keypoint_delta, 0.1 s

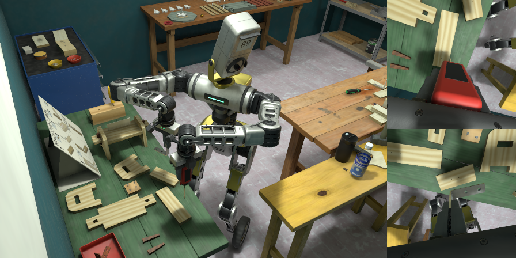R -99 947 1074, -1 100 1, -82 -1 57, 3. L -22 941 897, -5 100 7, 83 0 55, 42. Base. Camera 1988, 1 63 78, 100 -1 0

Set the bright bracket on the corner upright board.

R519536485498500502504500495 L500499500491500495508500506 B500500500
